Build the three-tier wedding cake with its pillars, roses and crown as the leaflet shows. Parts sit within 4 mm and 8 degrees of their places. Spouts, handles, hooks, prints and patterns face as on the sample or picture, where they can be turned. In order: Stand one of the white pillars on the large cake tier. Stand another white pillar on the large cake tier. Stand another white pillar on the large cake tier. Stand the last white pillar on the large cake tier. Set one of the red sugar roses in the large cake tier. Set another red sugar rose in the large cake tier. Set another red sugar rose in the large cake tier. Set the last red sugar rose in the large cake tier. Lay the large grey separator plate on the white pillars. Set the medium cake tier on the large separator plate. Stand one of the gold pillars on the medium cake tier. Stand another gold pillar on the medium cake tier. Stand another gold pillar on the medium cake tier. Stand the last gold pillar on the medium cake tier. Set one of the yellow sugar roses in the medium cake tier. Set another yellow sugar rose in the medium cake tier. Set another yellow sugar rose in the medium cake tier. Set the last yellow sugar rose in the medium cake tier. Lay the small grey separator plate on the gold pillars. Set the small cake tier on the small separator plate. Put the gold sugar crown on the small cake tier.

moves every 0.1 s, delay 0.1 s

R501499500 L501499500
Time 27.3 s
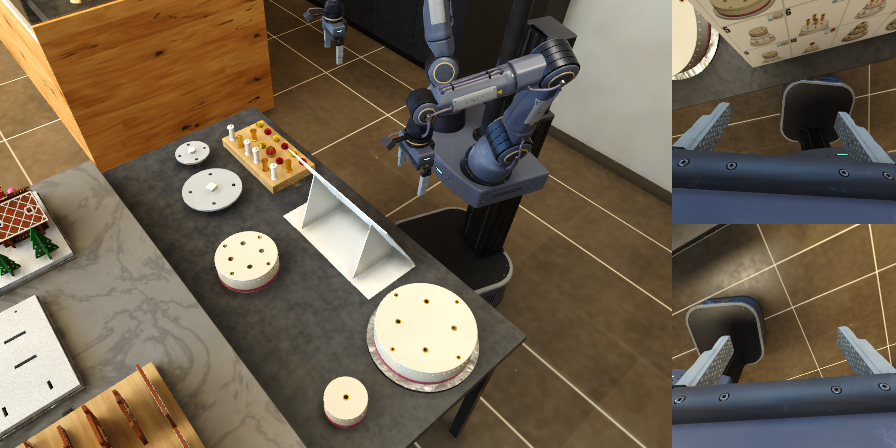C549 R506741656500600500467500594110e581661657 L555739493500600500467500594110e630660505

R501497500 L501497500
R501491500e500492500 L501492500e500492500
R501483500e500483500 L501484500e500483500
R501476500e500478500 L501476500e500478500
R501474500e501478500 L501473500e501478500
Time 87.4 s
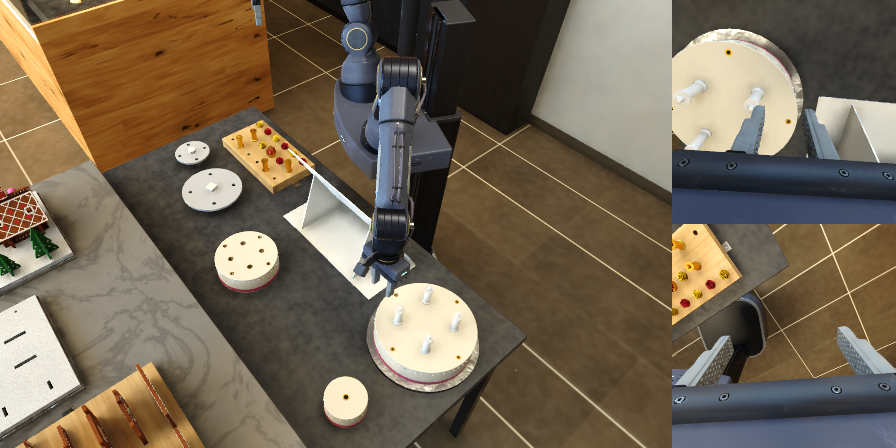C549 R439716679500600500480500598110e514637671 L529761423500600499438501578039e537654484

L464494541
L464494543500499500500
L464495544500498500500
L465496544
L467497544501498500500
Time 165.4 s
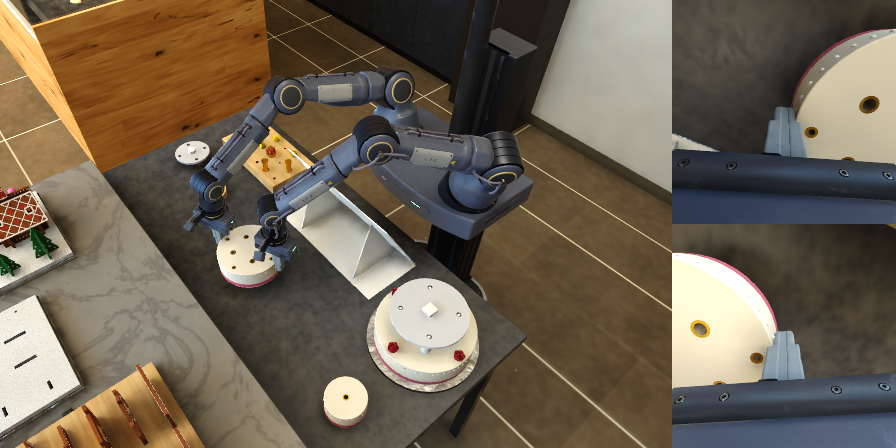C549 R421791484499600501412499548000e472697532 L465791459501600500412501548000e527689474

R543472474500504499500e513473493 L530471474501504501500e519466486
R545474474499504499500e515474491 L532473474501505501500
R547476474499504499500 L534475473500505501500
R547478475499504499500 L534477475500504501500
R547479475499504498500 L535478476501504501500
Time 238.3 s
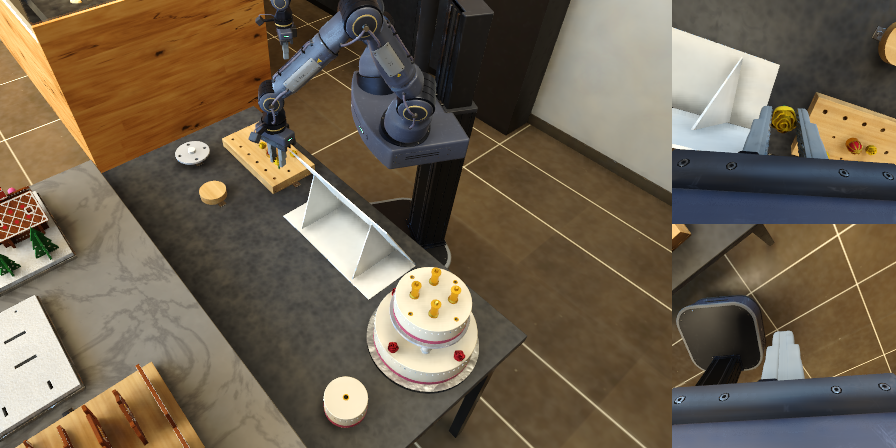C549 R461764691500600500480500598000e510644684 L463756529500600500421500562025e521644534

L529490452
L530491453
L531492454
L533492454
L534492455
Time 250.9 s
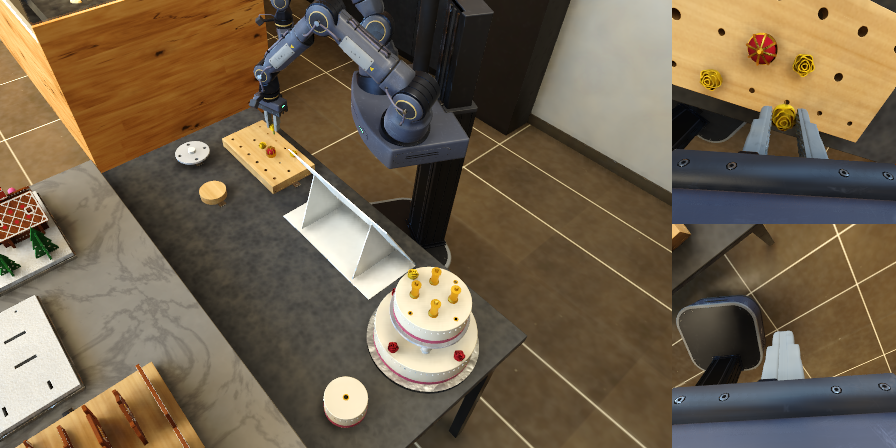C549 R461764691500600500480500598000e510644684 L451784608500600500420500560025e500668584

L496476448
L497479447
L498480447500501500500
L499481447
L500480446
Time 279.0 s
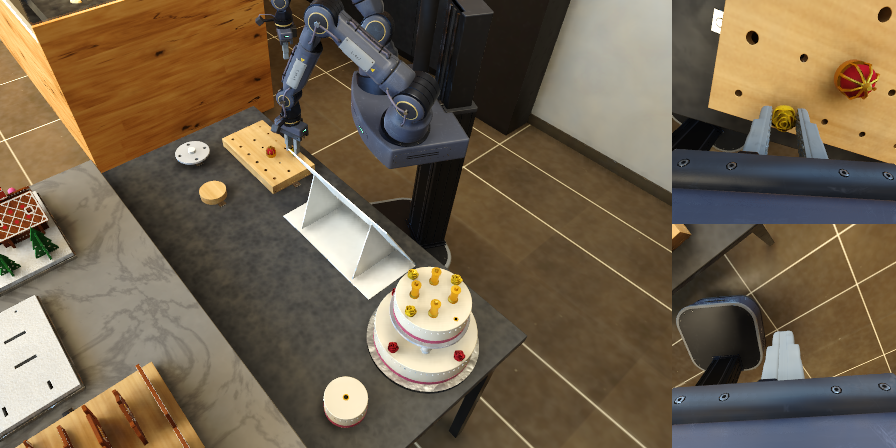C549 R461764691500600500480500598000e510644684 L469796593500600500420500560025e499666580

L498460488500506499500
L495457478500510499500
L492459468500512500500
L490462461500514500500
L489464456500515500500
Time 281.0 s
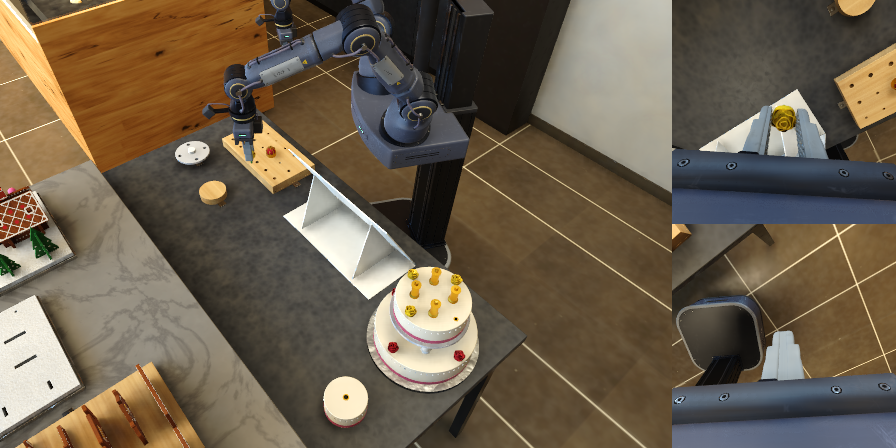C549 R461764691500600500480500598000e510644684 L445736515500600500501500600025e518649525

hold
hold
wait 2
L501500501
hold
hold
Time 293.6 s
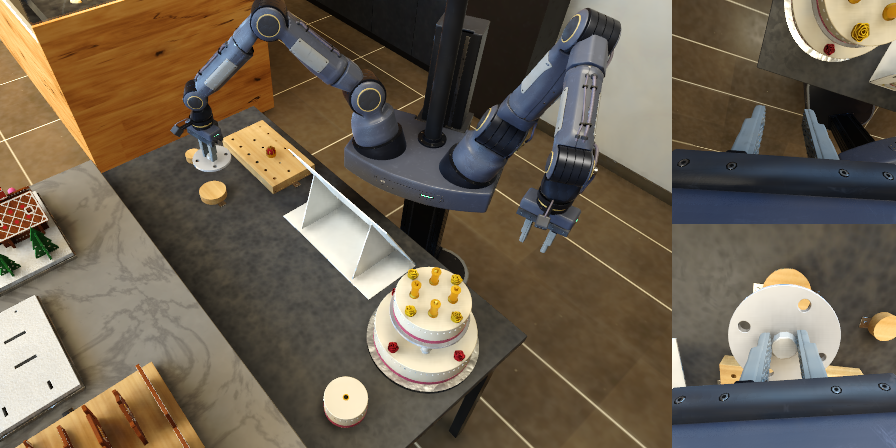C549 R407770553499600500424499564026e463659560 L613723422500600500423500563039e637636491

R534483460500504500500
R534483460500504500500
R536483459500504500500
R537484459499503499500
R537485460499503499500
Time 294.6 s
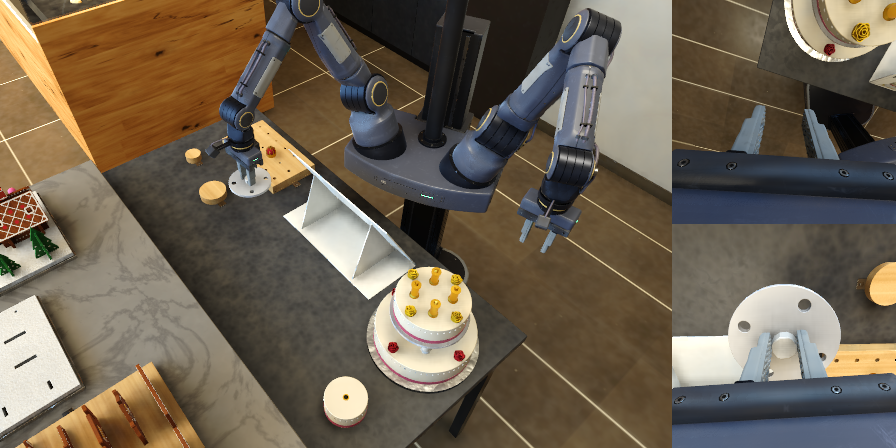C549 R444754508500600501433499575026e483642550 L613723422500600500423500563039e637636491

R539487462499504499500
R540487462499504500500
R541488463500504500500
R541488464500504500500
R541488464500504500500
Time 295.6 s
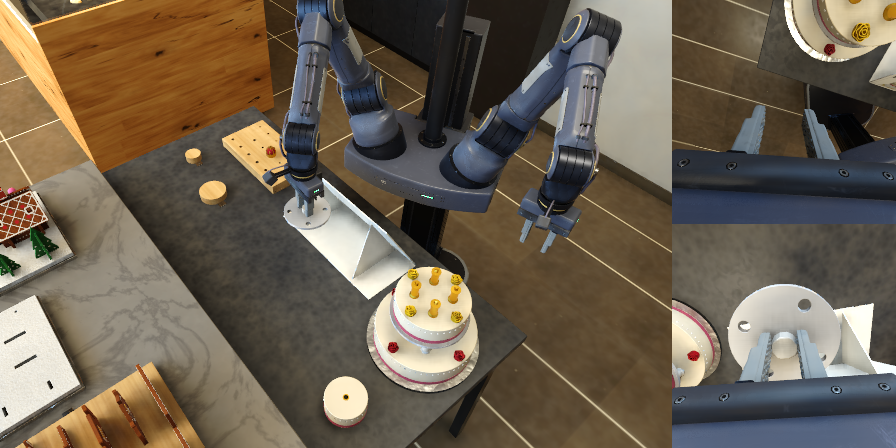C549 R486742467500600500445500584026e496640533 L613723422500600500423500563039e637636492

R543491466499504500500
R544491466499504500500
R544492468500504500500
R545492468500504499500
R545493469499504499500
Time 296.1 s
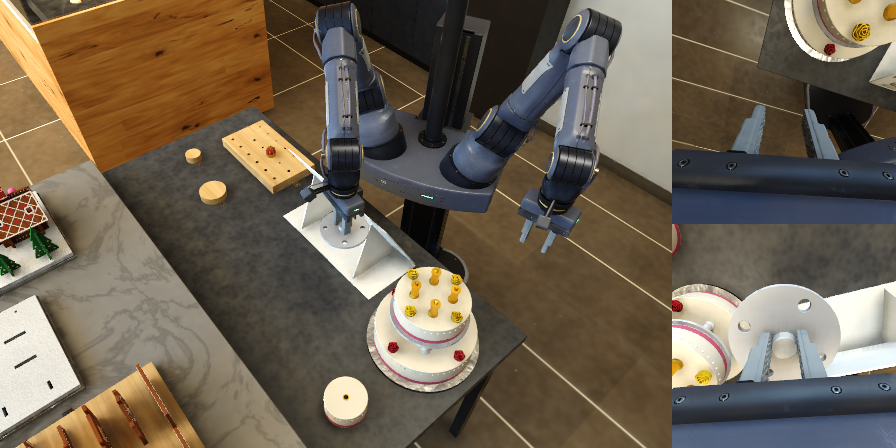C549 R509737448500600501451499587026e506643519 L613723422500600500423500563039e637636492

R545493469499504500500
R545494470500503500500
R547495470500503500500
R546497471499504500500
R547499470499504500500
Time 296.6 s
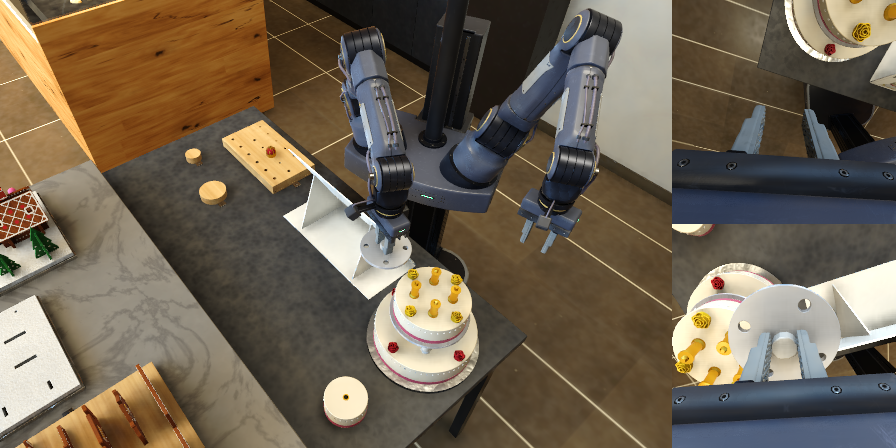C549 R533735430500600501457499590026e519651505 L614723422500600500423500563039e637636492

R547501471499504500500
R546505473499504500500
R543510475499503499500
R535515480500503499500
R520516489
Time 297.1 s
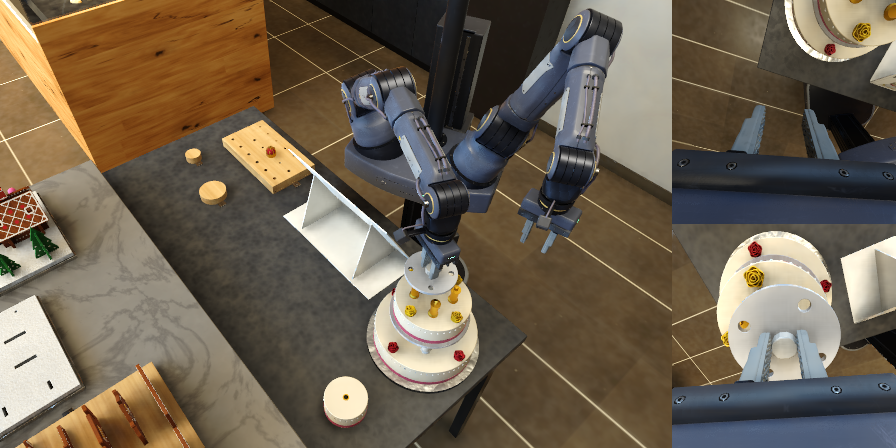C549 R557738414500600501464499593026e536667491 L614723422500600500423500563039e637636492

R508512496
R501504500
hold
hold
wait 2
R498499502
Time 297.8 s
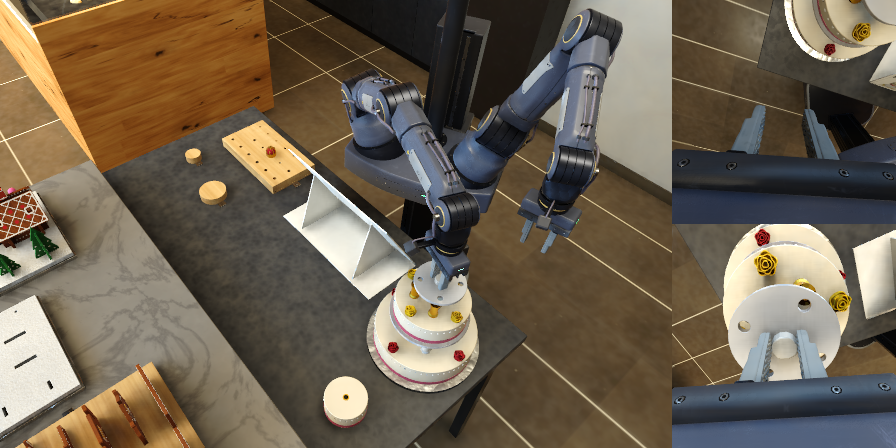C549 R561743412500600501465500594026e540674487 L614723422500600500423500563039e637636492

R497499503 L498499502
hold
hold
hold
R498500501
R497503500
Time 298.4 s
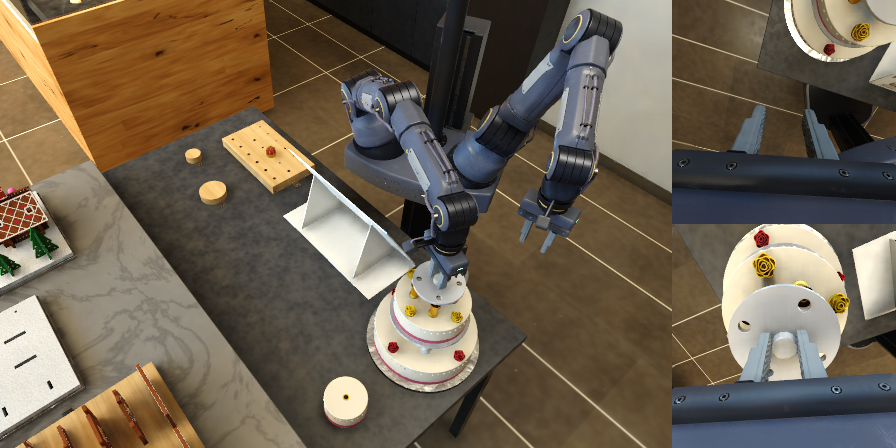C549 R560743412500600501465500594026e539673487 L613723422500600500423500563039e637636492

R497506500
R498508501
R499508502
R500505502
R500502502
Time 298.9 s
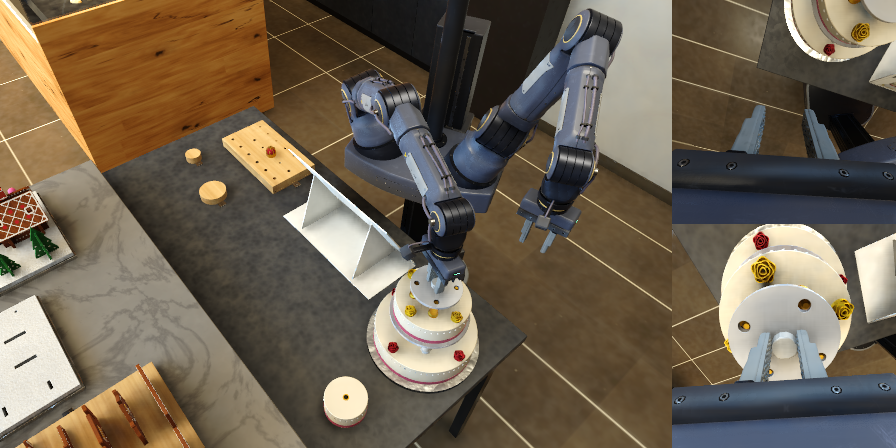C549 R559746412500600500465500594026e539674486 L613723422500600500423500563039e637636492

hold
hold
R500501501500500500516
R500500501500500500520
hold
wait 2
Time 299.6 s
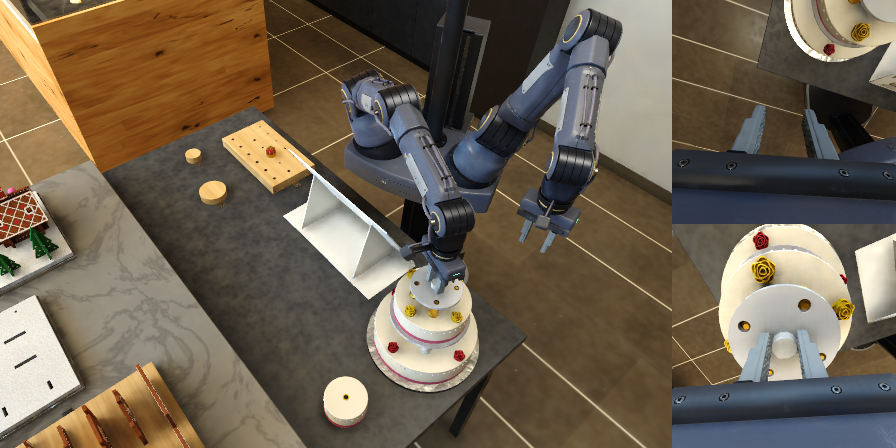C549 R560747412500600501465500594034e539675486 L613723422500600500423500563039e637636492

hold
hold
R499497502
R499491502
R499483503
R497475506499499500500
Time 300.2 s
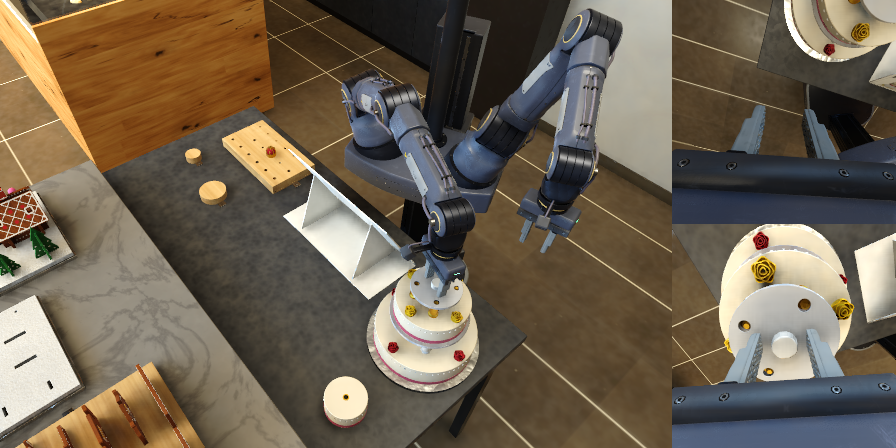C549 R559745412500600501465499594046e539674486 L613723422500600500423500563039e637636492

R494470513500497500500
R487471527500495500500
R480477540500494500500
R475485548500493500500
R475492550500492500500e472462537
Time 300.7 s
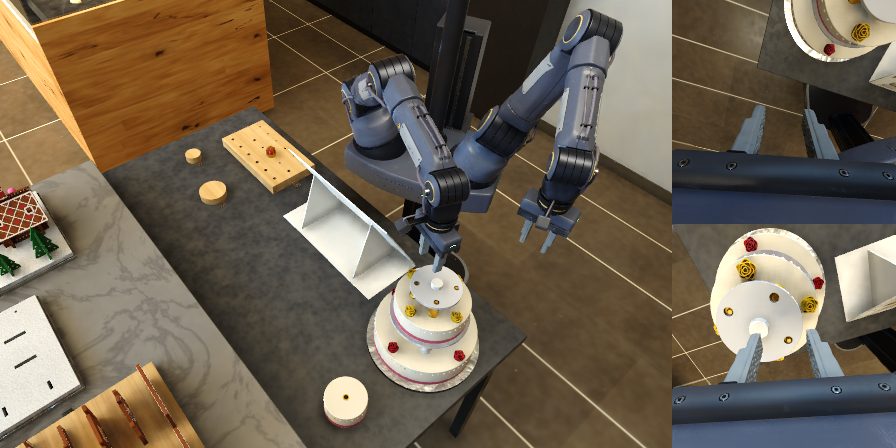C549 R555732422500600500459500591046e533659497 L613723422500600500423500563039e637636492

R475496551500492500500e471468537 L500499501
R475499551501492500500
R475501551501493500500
R475502551501492500500
R475504550500492500500
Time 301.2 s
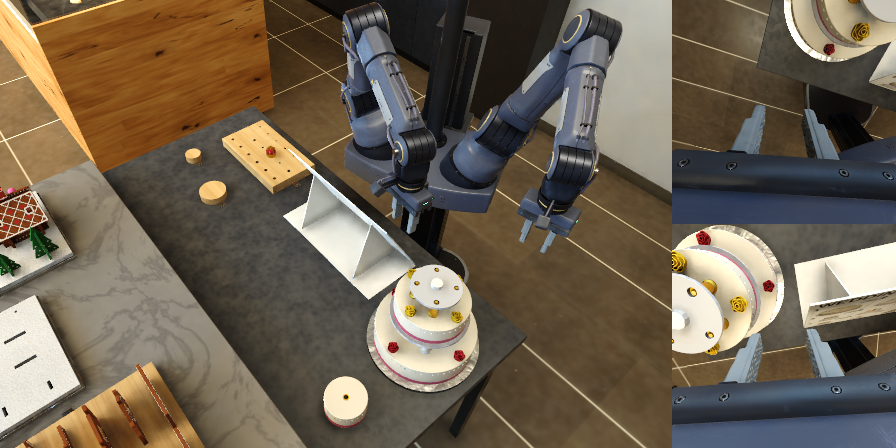C549 R542730449500600500446500584046e520642518 L613723422500600500423500563039e637636492

R474505551500492500500
R475506550501493500500
R475506549501493501500
R476507548501493501500
R477507546501493500500
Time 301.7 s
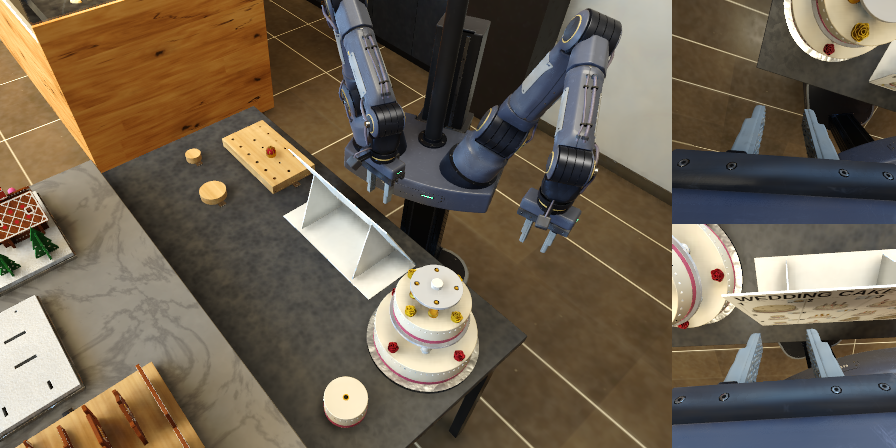C549 R530733475500600500435500576046e509634539 L613723422500600500423500563039e637636492

R483505535500495500500
R489503523500497500500
R495502511
hold
hold
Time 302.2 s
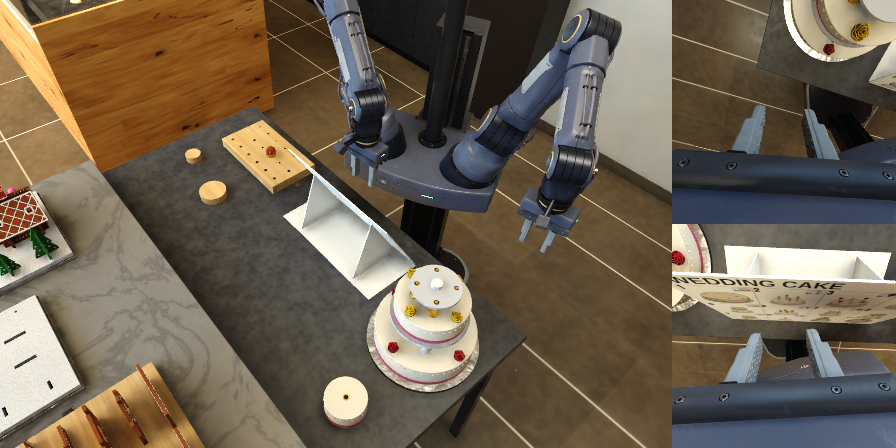C549 R522736491500600500429500570046e504633553 L613723422500600500423500563039e637636491

R500499501
R500499502500499500500
hold
B500502497
B502507488
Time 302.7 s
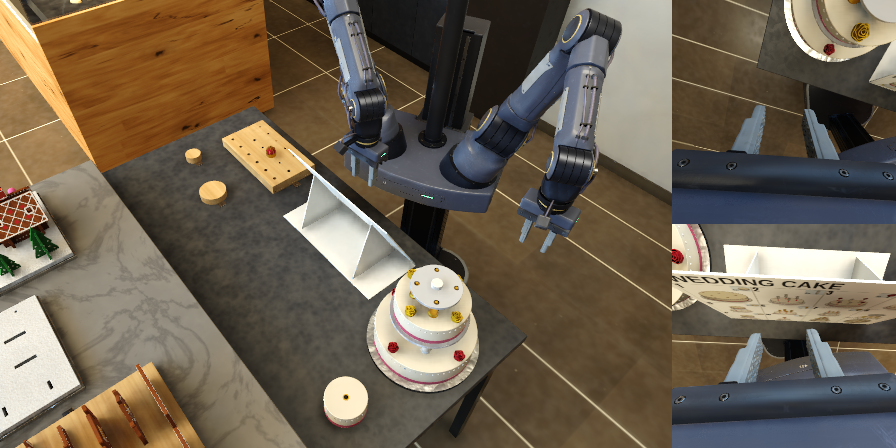C549 R522736491500600500428500570046e504633553 L613723422500600500423500563039e637636492

B504515476
B507523463
B509531451
B511537442
B513541433
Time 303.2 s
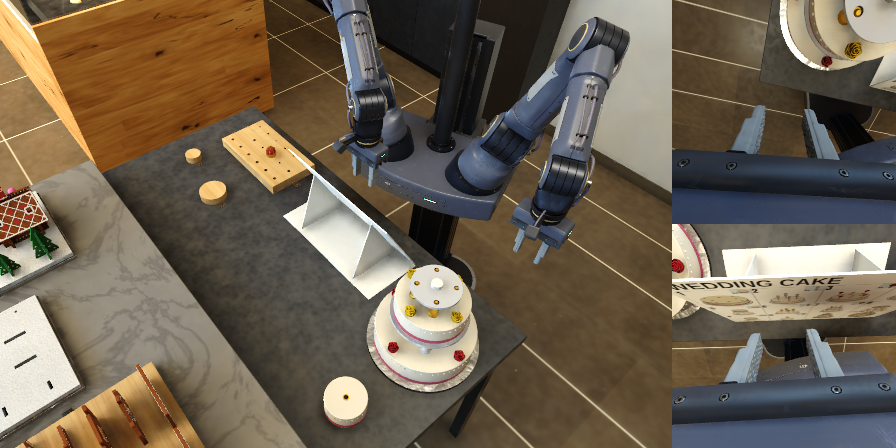C549 R523736491500600500436500577046e512633554 L606723413500600500430500571039e637636479

B515545427
B516547423
B516548422
B515547424
B514544428
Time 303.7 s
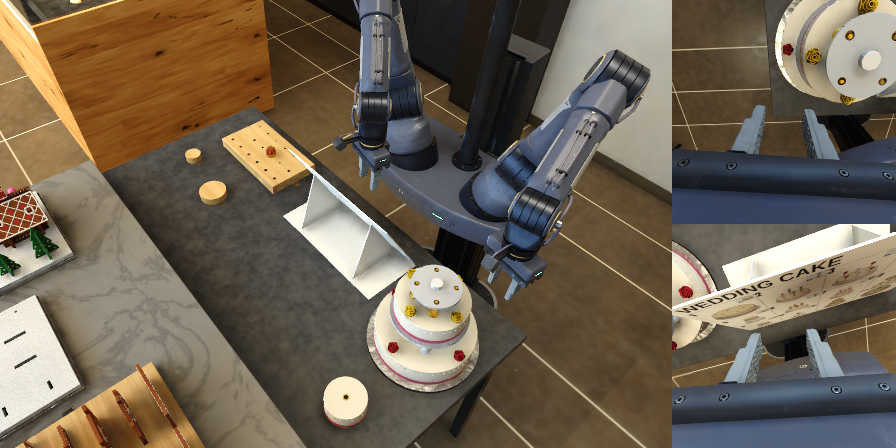C549 R526736488500600500459500591046e532633553 L585723391500600500451500587039e633636446

B513541433
B512537439
B509530451
B507523463
B504516475
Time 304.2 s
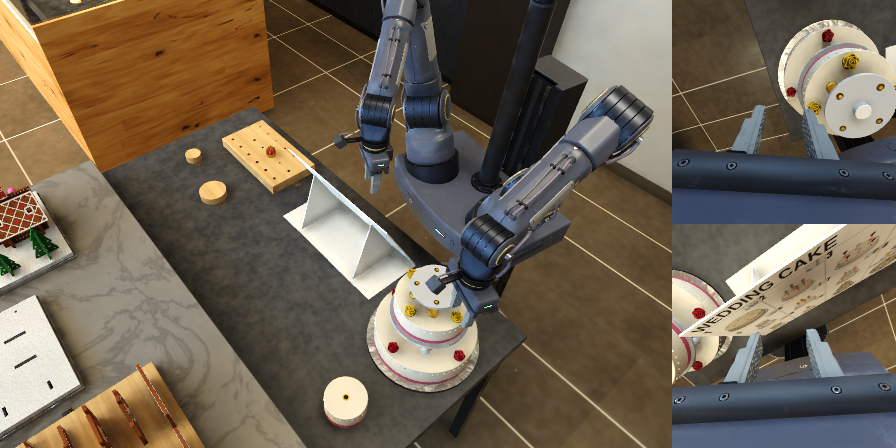C549 R527736485500600500481500598046e548633547 L562724377500600500473500596039e621636420

B502508487
hold
hold
hold
hold
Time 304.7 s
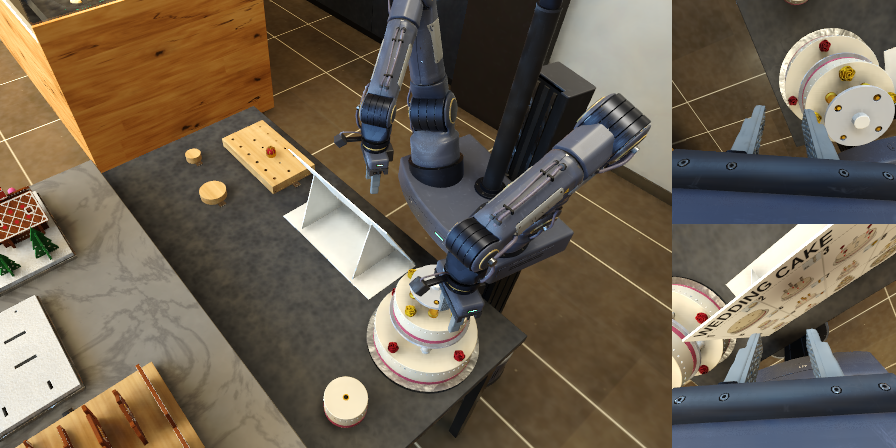C549 R528736485500600500486500599046e551633546 L557723376500600500478500597039e619636415

L496505500500499500540
L489511500500497500540
L480521500500495500540
L472530499500493500540
L468537498500491500540
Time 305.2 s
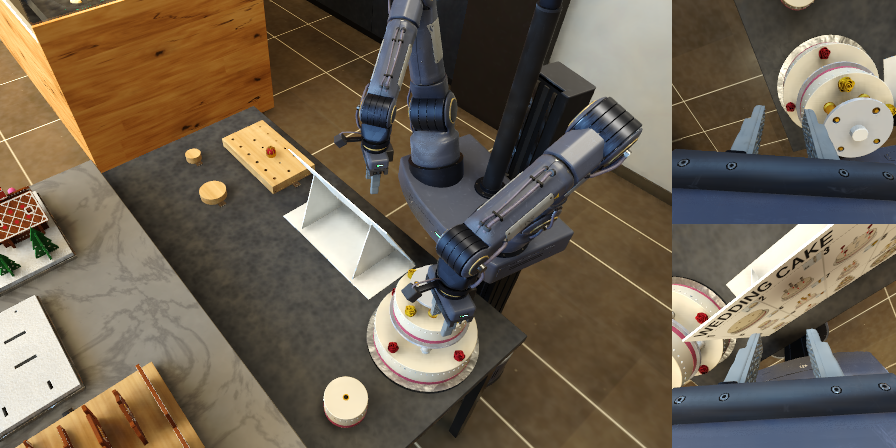C549 R528736485500600500486500599046e551633546 L552728375500600500474500596046e613637413

L467539498499491500540
L468539498499491501536
L470540499500491501500
L470542499500491501500
L471543498500492500500
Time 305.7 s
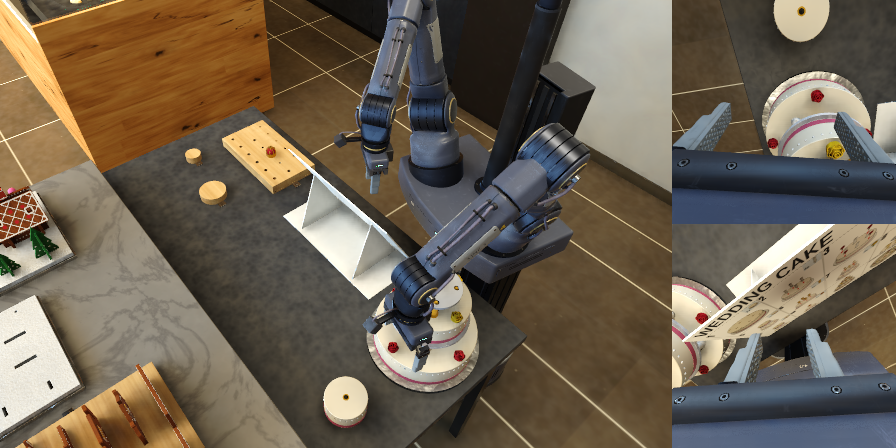C549 R528736485500600500486500599046e551633546 L535749374500600500458500591110e591645405

L472544498500492500500
L474544498499492501500
L477545499499493501500
L480545500500493501500
L484546500500494501500
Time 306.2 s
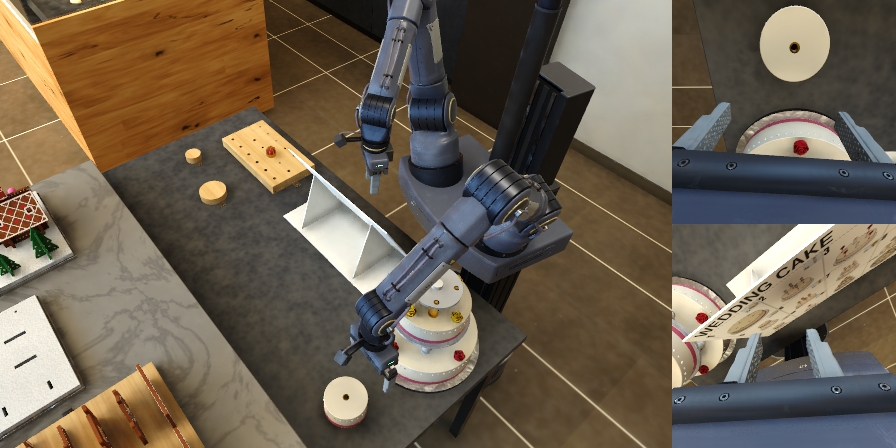C549 R528736485500600500486500599046e551633546 L520774374500600500445500584110e570660400

L488544499499495500500
L494534500499496500500
L498520500
L500509501
L500502500500500501500
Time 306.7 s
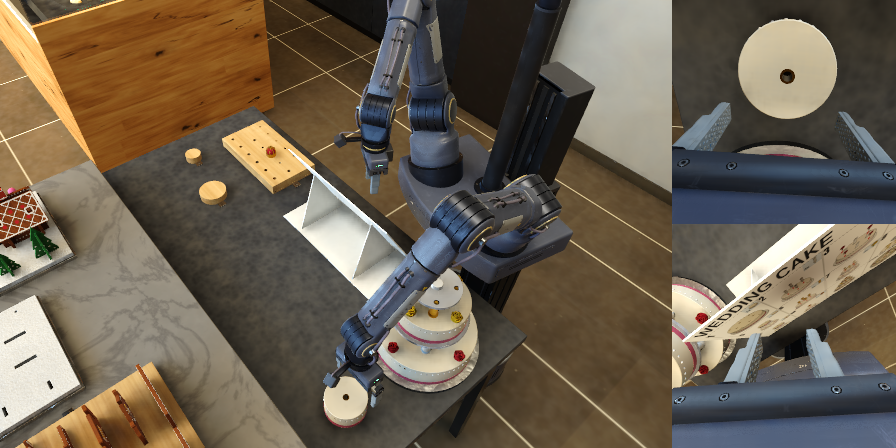C549 R527736485500600500486500599046e551633546 L515794373501600500438500579110e559675397

hold
hold
L501505501
L500513501
L497521499
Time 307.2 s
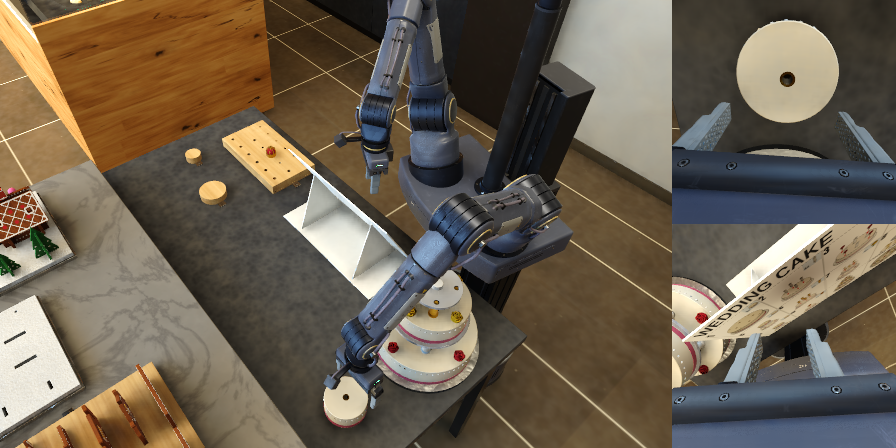C549 R528736485500600500486500599046e551633546 L515795373500600500438500579110e559676397

L494525496
L491521493
L488511491
L488505490
L490502492
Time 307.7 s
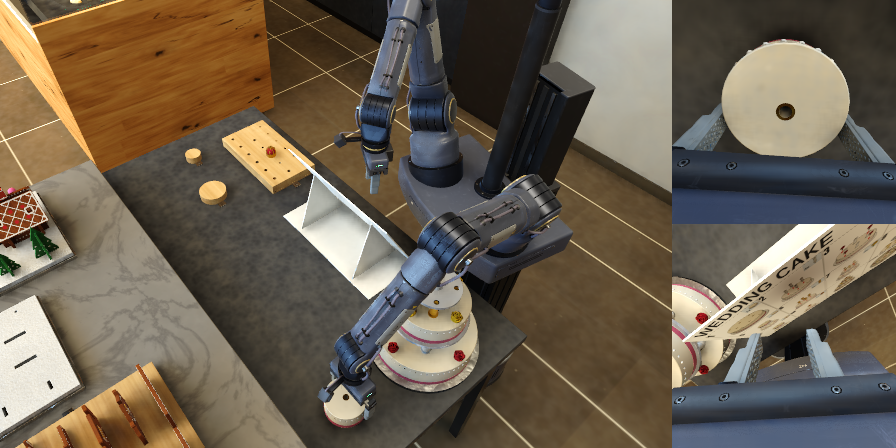C549 R527736485500600500486500599046e551633546 L510806370500600500438500579110e554687395

L494501495
hold
hold
L501498501500500500492
hold
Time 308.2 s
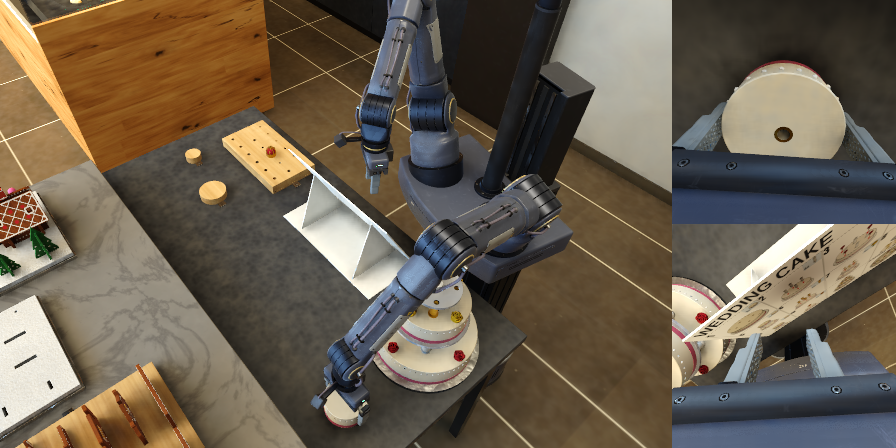C549 R528736485500600500486500599046e551633546 L507807368500600500438500579110e554690394

L501499501
hold
hold
hold
L501498500
L500492500500500500495
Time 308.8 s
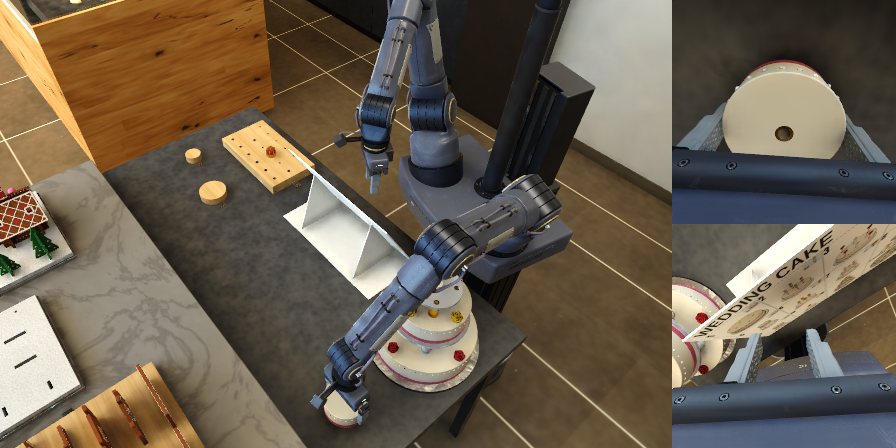C549 R528736485500600500486500599046e551633546 L507807368500600500439500579105e554690394

L500482501
L499468504500502500500
L498456508500503500500
L495450513500504500500
L493449518500505500500
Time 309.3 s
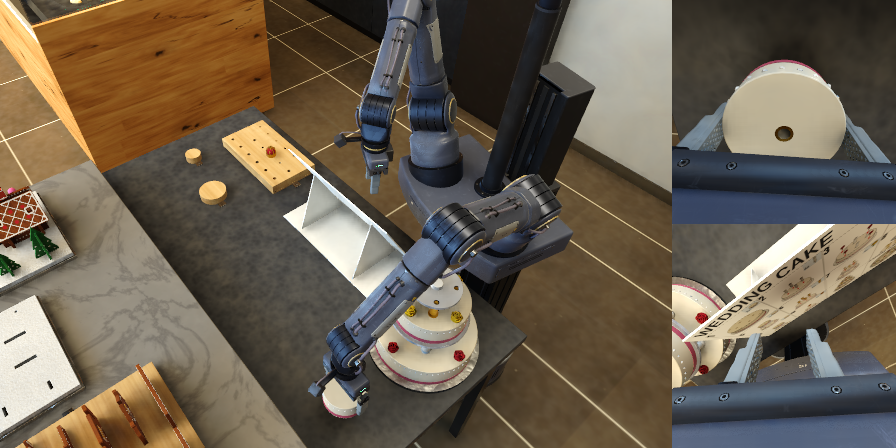C549 R528736485500600500486500599046e551633546 L507792370500600500441500581105e556681396

L492450521500506500500
L491452523500506500500
L490453525500506500500
L490455527500506499500
L489455529500506499500
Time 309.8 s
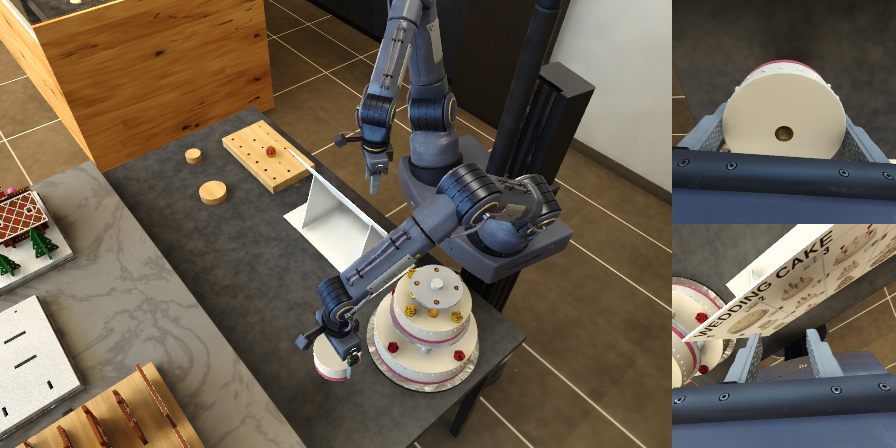C549 R528736485500600500486500599046e551633546 L502767382500600500450500586105e562664405

L488455530500507500500
L488457531500507500500
L487458531500507500500
L487460531500506500500
L489463530500506500500
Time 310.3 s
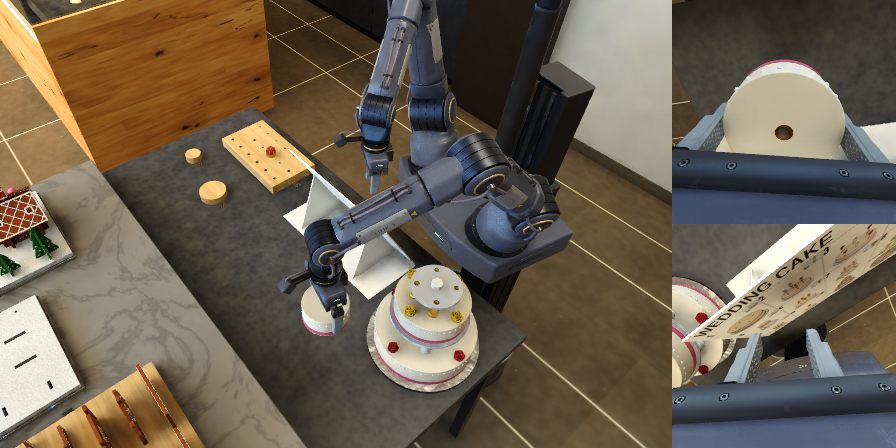C549 R528736485500600500486500599046e551633546 L496744398500600500461500592105e566655414

L492472523500505500500
L495483515501503500500
L497492507
hold
hold
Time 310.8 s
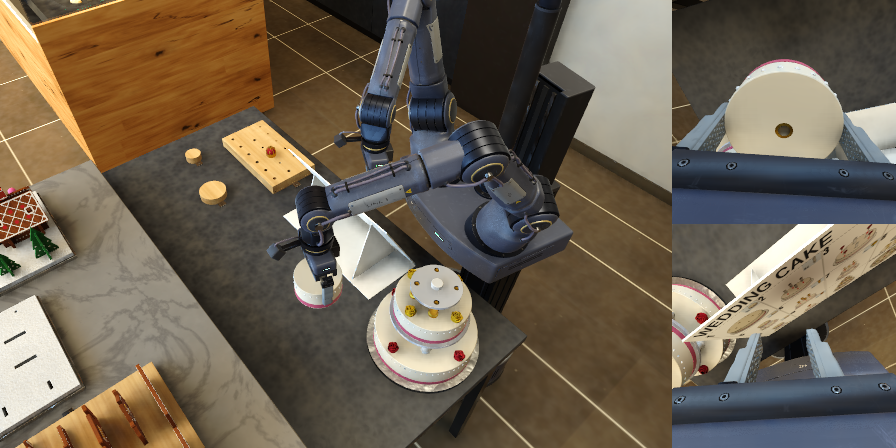C549 R527736485500600500486500599046e551633546 L492734407500600500467500594105e566652419

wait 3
L502499500
hold
L501499500
hold
hold
B499500501
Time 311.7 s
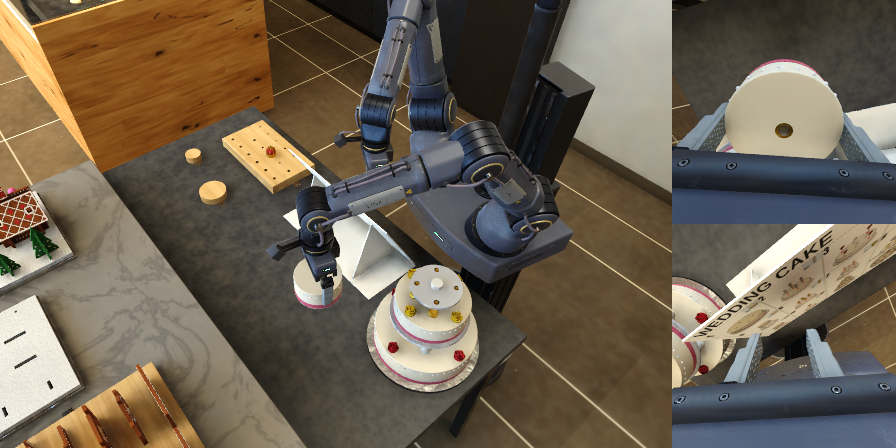C549 R528736485500600500486500599046e551633546 L492734407500600501466500594105e566652419

B494498508
B484496522
B472493539
L504497502499500501500 B462490552
B454487562
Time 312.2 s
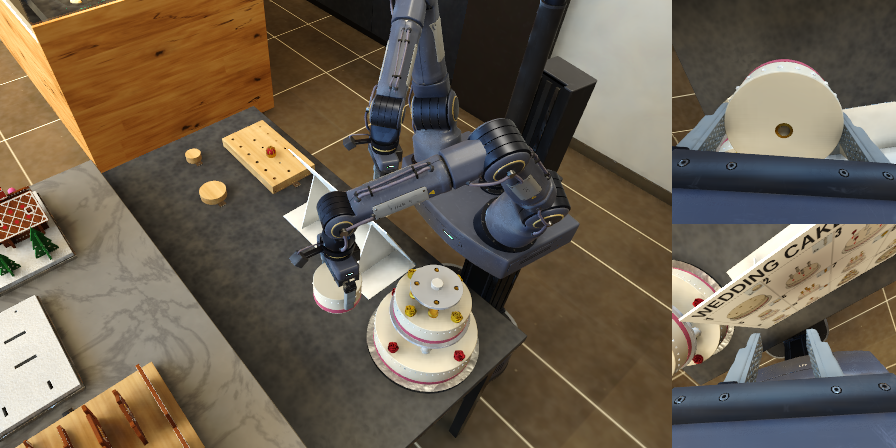C549 R535736484500600500478500598046e554633547 L507734403500600500459500591105e577651420

B450485568
B450485569
B450485570
B456487562
B463490551
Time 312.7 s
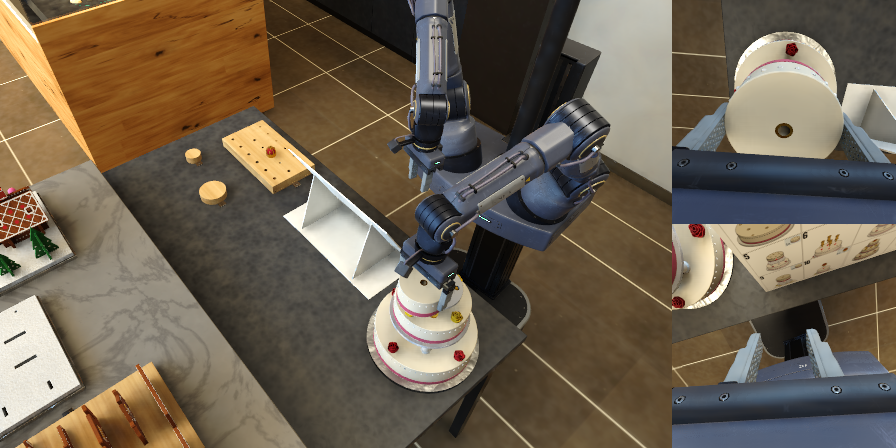C549 R561736486500600500455500589046e562633551 L553734400500600500438500578105e615651434

B472493540
B484496523
hold
hold
hold
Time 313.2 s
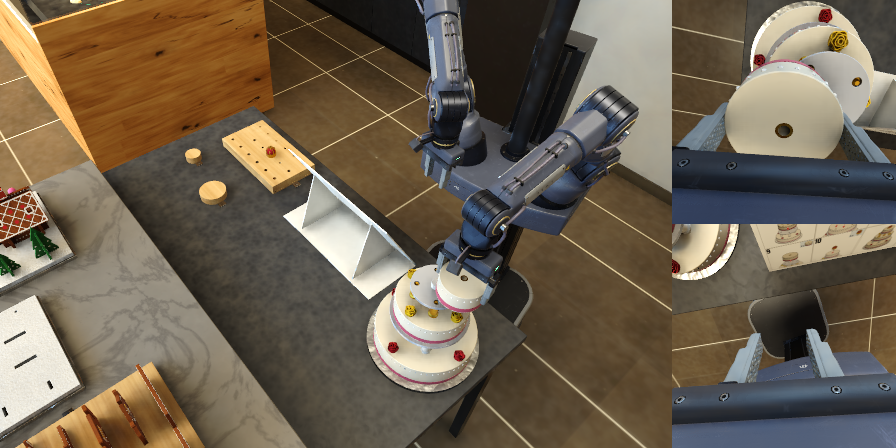C549 R570736488500600500446500584046e566633553 L571734402500600500430500572105e633652444

hold
hold
hold
hold
hold
L496498506500501500500
